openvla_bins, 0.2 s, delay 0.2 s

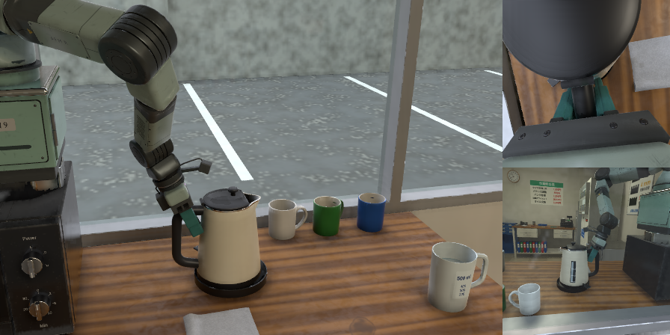R -132 139 1241, 38 83 41, 25 34 -91, 28. Camera 725, 1 -93 -36

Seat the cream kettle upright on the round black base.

128 128 128 128 128 128 131
